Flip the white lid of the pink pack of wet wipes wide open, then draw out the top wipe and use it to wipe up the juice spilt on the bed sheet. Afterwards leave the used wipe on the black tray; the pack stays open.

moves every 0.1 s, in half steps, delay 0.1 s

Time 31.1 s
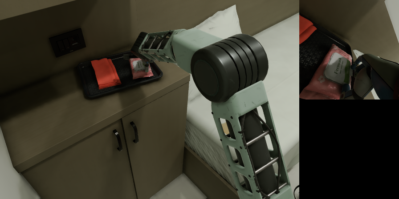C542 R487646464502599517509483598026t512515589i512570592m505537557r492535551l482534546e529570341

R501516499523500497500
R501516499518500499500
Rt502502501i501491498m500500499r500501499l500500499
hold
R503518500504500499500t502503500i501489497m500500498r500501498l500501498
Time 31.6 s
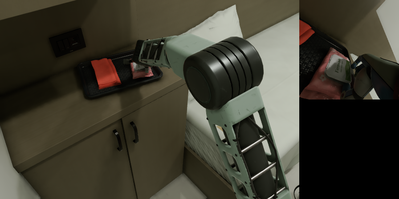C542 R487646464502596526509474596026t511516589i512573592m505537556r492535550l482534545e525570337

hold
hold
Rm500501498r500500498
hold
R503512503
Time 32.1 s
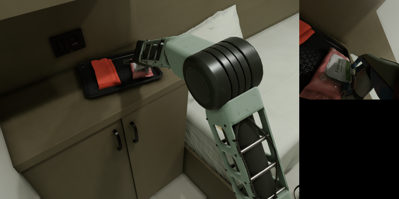C542 R487646464502596527509473596025t512518589i512572592m505538554r492536547l482535543e525570337

R503502508
R501492510
R500486506
R496482501
R494480497i500498501
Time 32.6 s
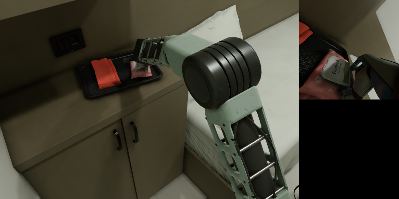C542 R487644466502596528509472596020t513518590i514563590m505538553r492536547l482535543e524570338

R492480494t501501501i500500502m500500501r500500501
R492480494t500496504i499505506m500499504r500500503l500500501
R496484496500498500500t499488508i499510508m500500505r500497504l501498505
R507492499496496499500t498485507i499511507m500500505r500499504l500499503
R514500500493492499500t499488505i500509505m500500505r500499503
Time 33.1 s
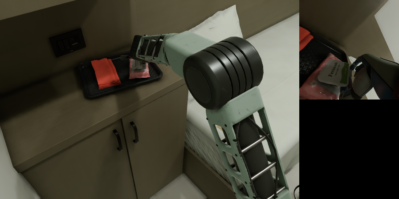C542 R485641465503596527507473596034t513508597i512573598m505537558r492534551l482533547e526570337

R516508499492490500500t500493502m500499504r500500502l500500501
R513514496492490500500i500502501r500500502
R507512493492492500500
R500508492492492500500t498499501r500500502l500500501
R494498491492490500500t498496501l500500501
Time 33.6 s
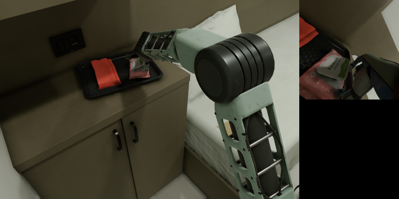C542 R487643464501598519499481598039t513506599i512577601m505536562r492534554l482533548e532569340

R487484493492490500500r500500502l500500501
R482470493492490500500t500495500l500500501
R476464493493490499500t500499500l501500501
R470466493493492499500t501500500
R465472493492490500500
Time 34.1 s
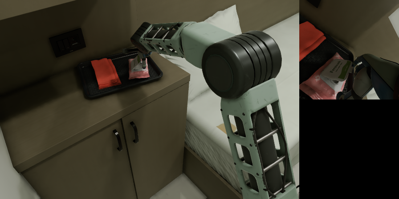C542 R481637462501599511490489599044t512501600i512578600m505536562r492534556l482533549e535569343

R463478494489488500500
R463484494489486500500
R465494493489486500500
R466498494489486500500
R469504494489490500500
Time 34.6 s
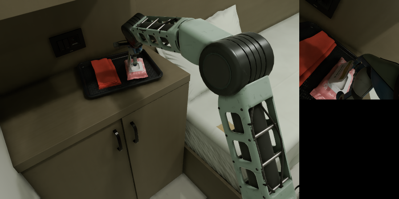C542 R471635461501600501477500597044t513501600i512578600m505536562r492534556l482533549e535573349

R473508493492492500500
R480510494
R484508496
R489508497
R497498497
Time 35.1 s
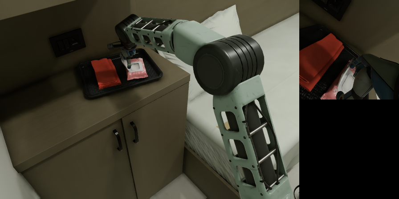C542 R465638460501600497474503596044t513501600i512578600m505536562r492534556l482533549e532575352

R507486499
R523476503501502501500
R544476510503506500500
R558480516504508501500
R564488519506510500500
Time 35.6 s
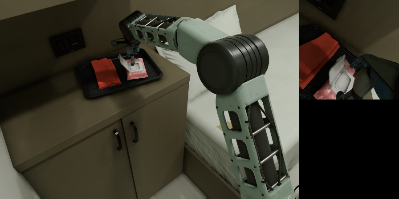C542 R473634462500600498478501597044t513501600i512578600m505536562r492534556l482533549e536573350

R556492517506510500500
R542496512504508501500
R527496507503506500500
R511496500e508500503
Re508500503
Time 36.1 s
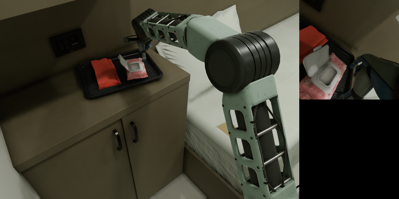C542 R483633466500600502484498599044t513501600i512578600m505536562r492534556l482533549e539572349

hold
hold
Rm500500501
Rt500498502i502503503m499501509
R501498499t501494504i504506504m499510527
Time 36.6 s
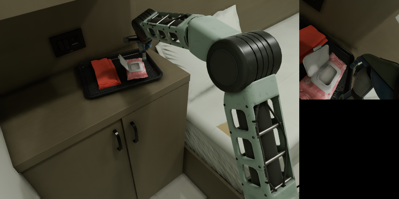C542 R483633466500600502484498599045t513500600i513579601m505536564r492534556l482533549e539572349

Rt502491503i506507504m499534539
Rt501492502i505506502m501545533
Rt499496501i504503501m501539516
Rt499497499i502503499m501523502
Rm500512499
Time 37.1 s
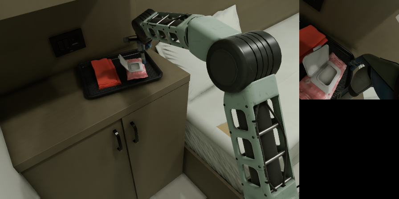C542 R483633466500600502484498599081t513491604i520588605m505583606r492534556l482533549e539572349

Rt500499500
Rm500503500
R496494496t499514501i500489501m500490500
R482492496t499517501i500484501m500488500
R462492493i500485501m500488500
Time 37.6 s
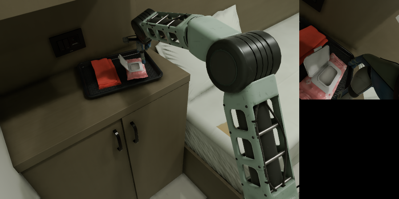C542 R481633466500600502484498599067t512500605i520579605m505581605r492534556l482533549e538572349

R438488491t500512500i500487500m500488500
R425488490501502501500t500513500i500487500m500488500
R424494488t500513500i500488500m500488500
R439502490500502500500t500511500i500489500m500488500
R462514493t500505500i500495500m500489500
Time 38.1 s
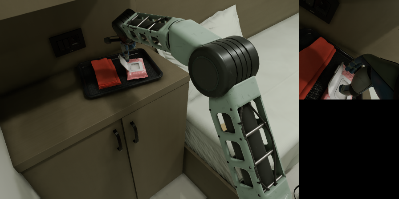C542 R463632463500600502485498599031t512518604i520560605m505563605r492534556l482533549e528576352

R479520496i500496500m500495500
R487522496t500499500i500499500m501500500
Rt501505499i500496499m500499499r500500499
R506494497t501510498i499495499m500496499r500500497l500500498
R524484499t501512497i499494498m500494498
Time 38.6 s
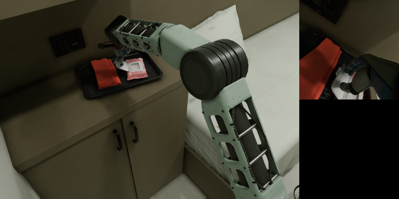C542 R460636463500600502485498599019t513524604i520554605m505557605r492534555l482533549e526578352

R544484502t500498501i500502501m500501501r500500501l500500501
R558488502m500501501
R564498502
R557500500
R542502500
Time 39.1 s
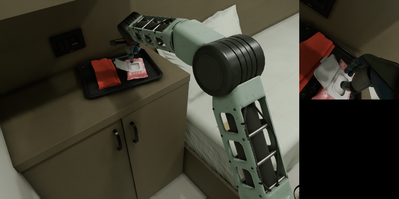C542 R473635464500600502485498599021t513523605i520556606m505556605r492534556l482533550e534573349

R527500499
hold
hold
hold
hold
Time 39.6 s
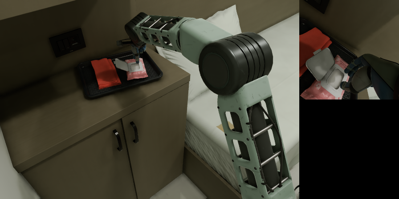C542 R477635464500600502485498599021t513523605i520556606m505556605r492534556l482533550e535573349

R496506499
R489516500
R486524503
R487526501
R493524499
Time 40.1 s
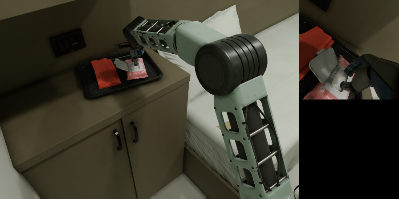C542 R474641465500600502485498599021t513523605i520556606m505556605r492534556l482533550e533574351

R497520497
R501516499
R501516499
R501516499e504504507
R500512497
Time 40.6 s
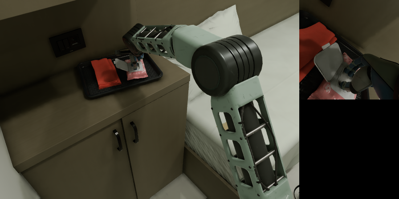C542 R473646465500600502485498599020t513523605i520556606m505554605r492534556l482533550e532575352

R503512497
hold
Rm500503502
hold
hold
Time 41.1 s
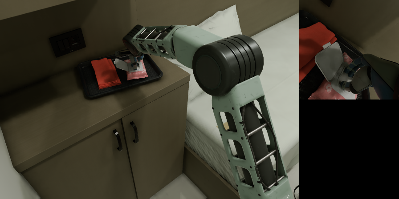C542 R473646465500600503485497599019t513523605i520556606m505554604r492534556l482533550e532575351

Rt500502500i500498500m500502502
Rt500505500i500494500m500497501
hold
Rt500506500i500494500m500495500
Rt500505500i500494500m500495500
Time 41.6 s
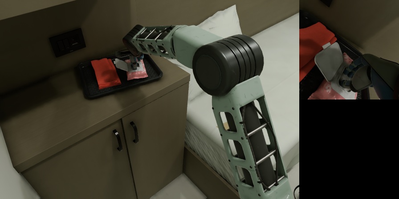C542 R473646465500600503485497599011t513528605i520550606m505552605r492534556l482533550e532575351

Rt500505500i500494500m500495500
Ri500493499m500496500
R501508499t500500499i500493499m500495500
Rt500500499i500493498m500495500
Rm500495500
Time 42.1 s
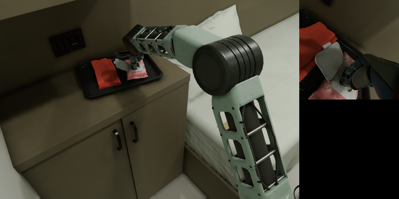C542 R473646465500600502485498599002t512529605i520541605m505546605r492534556l482533550e532575352

Rt500502500m500499500
Rt501511497i498498499m499497498r500500499l500500499
Rt502519493i497494497m499494496r500500497l500500498
Rt503523490i497492496m499492495
Ri497491496l500500498
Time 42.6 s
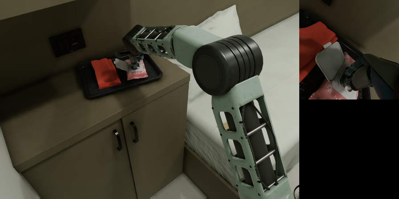C542 R473646465500600502485498599000t512532604i519539604m505542603r492534554l482533549e532575352

Rr500500498l501500498
Rm500494497r500500498
Rt505519492r500500498l500500498
Ri501490496r500500498l500500498
Rr500500498
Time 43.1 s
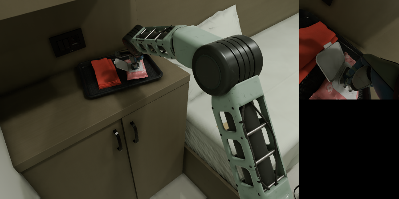C542 R473647465500600502485498599000t509533603i515540604m504542603r492534551l482533546e532575352

Rt506520492m500493497r500500498l500500498
Rr500500498
Rr499501498l500501499
Rt506521491i501490496l500501499
hold
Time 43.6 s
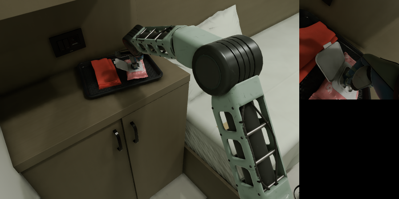C542 R473646465500600502485498599000t509533604i516539604m505542603r492534548l482534543e532575352

R503498497r500501499l500501499
R503490497m499492496
R501484499r500501499
R501478499r500501500
R503474497
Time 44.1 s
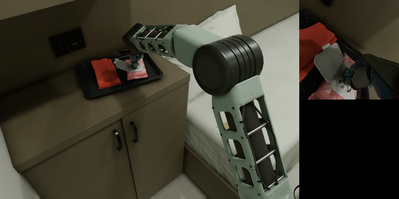C542 R473645465500600502485498599000t511534604i519538604m503539603r492535547l482535542e532575352

R503472497
R501468499m502496498
R503460500
R504454499
R503450500t503517492
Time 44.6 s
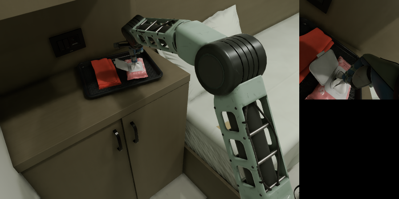C542 R474635465500600502485498599000t513537603i518537604m506538602r492536547l482535542e534574350

R501452499m498495498
R501452499
R503456500t503517492i498494497
R504462499
R503474497
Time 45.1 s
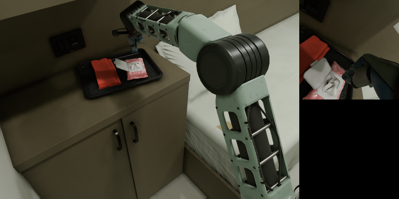C542 R474625465500600502485498599000t512540602i519538604m503538603r492536547l482535542e534573350

Rt502507496i499497498m502498499r500501498l500501499
R501496499t501498500i500501500m502502501
Rt500495501i501502501m502503502r499500500l500500501
Rt499496501r500499502l501499502
Rr500499503l501498503
